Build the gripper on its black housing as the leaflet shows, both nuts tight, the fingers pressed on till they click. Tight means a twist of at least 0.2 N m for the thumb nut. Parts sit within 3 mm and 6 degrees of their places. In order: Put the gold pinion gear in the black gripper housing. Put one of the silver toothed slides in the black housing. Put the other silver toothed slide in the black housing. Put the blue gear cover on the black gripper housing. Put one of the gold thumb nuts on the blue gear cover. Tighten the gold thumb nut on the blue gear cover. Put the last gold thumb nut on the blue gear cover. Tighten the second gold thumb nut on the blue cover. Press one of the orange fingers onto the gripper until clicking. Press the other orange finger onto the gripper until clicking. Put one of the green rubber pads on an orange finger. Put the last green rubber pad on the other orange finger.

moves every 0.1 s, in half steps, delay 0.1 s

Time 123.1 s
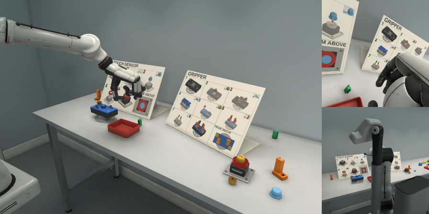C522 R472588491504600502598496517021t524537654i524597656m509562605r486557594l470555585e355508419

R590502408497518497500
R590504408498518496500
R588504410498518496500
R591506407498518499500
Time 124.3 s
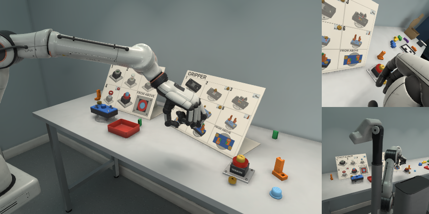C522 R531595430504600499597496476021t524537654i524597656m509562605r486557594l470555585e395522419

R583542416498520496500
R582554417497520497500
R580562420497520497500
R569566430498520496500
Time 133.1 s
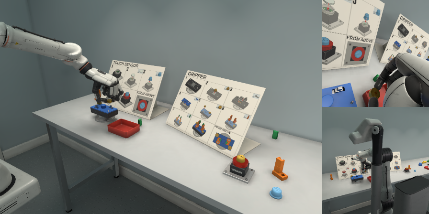C522 R438601517505600501599495513010t525544654i525586656m509564589r486561580l469559572e352508422

R490528515503496503500
R496514505
hold
hold
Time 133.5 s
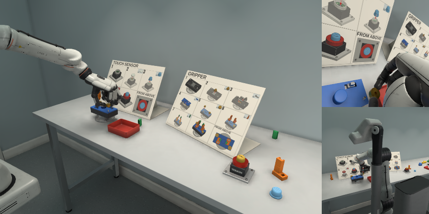C522 R436605519504600502599496514010t525544654i525586656m509564589r486561580l469559572e352508423

hold
R500498500
hold
R503498500
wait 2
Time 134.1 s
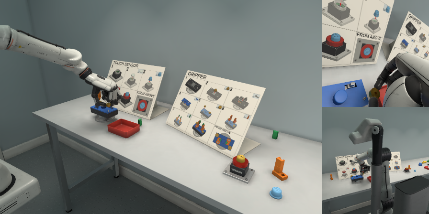C522 R437605520504600502599496514010t525544654i525586656m509564589r486561580l469559572e353508424

hold
R498500499
R496500502
R493502505498500499500
R492502506
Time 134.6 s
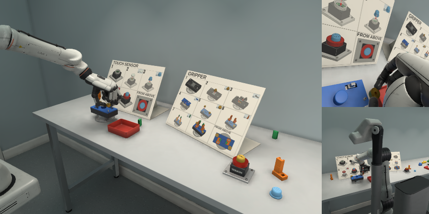C522 R436605520504600502599496514010t525544654i525586656m509564589r486561580l469559572e353508424

R493504505500500497500
R495506503
R497508500
R498508499
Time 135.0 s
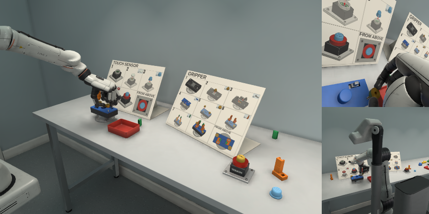C522 R435607521505600501599495514010t525544654i525586656m509564589r486561580l469559572e353508425

R498508499
R498510499498500499500
R501510498
R501510498
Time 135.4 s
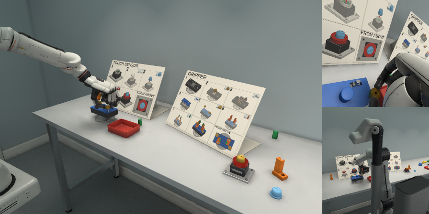C522 R435609521506600501599494514010t525544654i525586656m509564589r486561580l469559572e353509426

R500508497
R500510497
R498508499
hold
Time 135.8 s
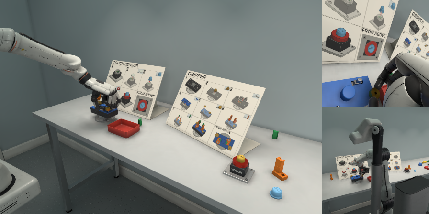C522 R435611521506600501599494514010t525544654i525586656m509564589r486561580l469559572e354509427

R500498497
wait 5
Rt500503500i500497499
Rt500501500i500499500
Rt500499500i500501500
Rt500498500i500501500
Rt500498500i500502500
Rt500497500i500503500
Rt500497500i500504500
R500498500t500499500i500504500m500499505r500499502l500499502
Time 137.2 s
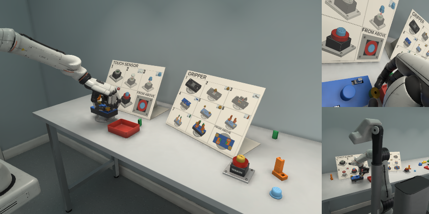C522 R435611521506600501599494514015t525540654i525589657m509564589r486561580l469559572e354509427

Rm500499508r500499505l500499505
Ri499501500m500499508r500498505l500498505
R495498503m500500509r500497509l502496505
R477498518502500501500m500499508r500498507l501497505
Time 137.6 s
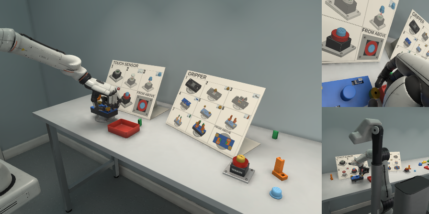C522 R435611521506600501599494514017t525540654i524592657m509563597r486559585l469557577e354509427

R469496521m499499506r500499507l501498504
R484498497r500500503
R500500472m500500501r500500502l501500502
R505500457i501496498
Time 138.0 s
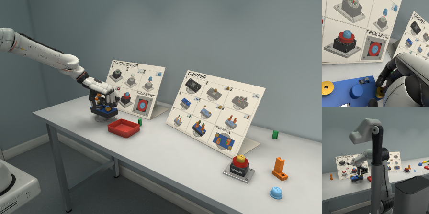C522 R431611523506600501599494515018t525540654i524597658m508562605r486557593l470554582e353508426

R508500460i501494497l500501502
R531500479i501494497
R546498504i500496498
R529500522i500500501
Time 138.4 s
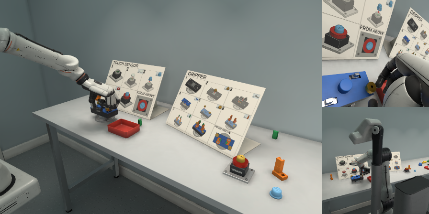C522 R436611518505600501599495514016t525540654i525592655m509562605r486557593l470555584e353508425

R501498533i500501501m500500501
R495498540t502503500
R492500538t504506499
R470498517t504508498
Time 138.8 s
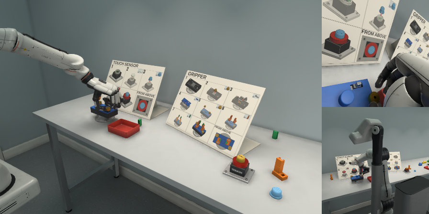C522 R437611525505600501599495515021t523535656i525592656m509562605r486557593l470555585e356509430

R454498493t502507498
R471498473t500501500
R498500465t499499501
R504502454t499498501
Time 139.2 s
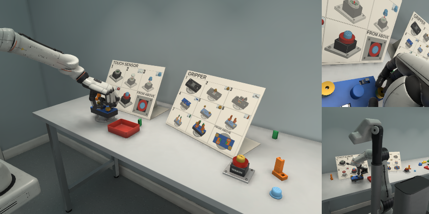C522 R431611523506600502599494515016t525542654i525596657m509562606r486557593l470555585e353508426

R508500460
R532500480i500494499
R546498504
R526500522i499500500
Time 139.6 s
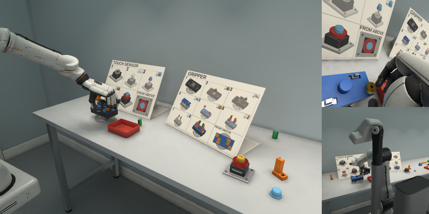C522 R436611518505600501599495514015t524540655i524592656m509562606r486557593l470555585e354508425

R501498533i500501500
R495498540
R492498538t505505499
R469498518t505508498
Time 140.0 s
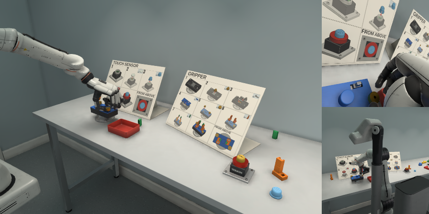C522 R437611525505600501599495515021t522535656i524593656m509562606r486557593l470555585e356509430

R455498494t503507498
R472498474t500501500
R497498463t499499500
R503502456
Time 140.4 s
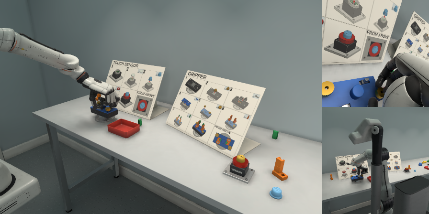C522 R432611523506600501599494515016t525542654i524596658m509562606r486557593l470555585e353508426

R508500460t499499500i500495498
R531500482i500494498
R546498504
R529500522i500499500
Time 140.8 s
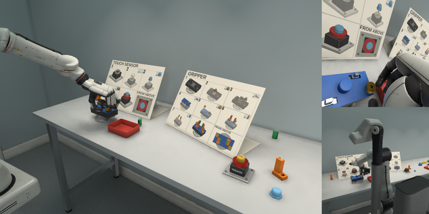C522 R436611518505600501599495515015t524540654i524592656m509562606r486557593l470555585e353508425

R501498533i500501500
R495498540
R492498538t505505499
R470498517t505508498
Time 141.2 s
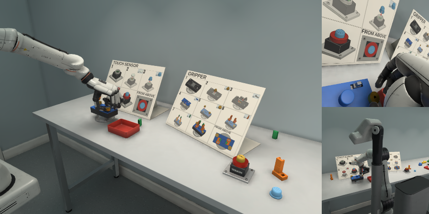C522 R437611525505600501599495515021t522535656i524593656m509562606r486557593l470555585e356509430

R455500494t503507498
R472498474t500501500
R498498465t499499501
R503500456t499498501
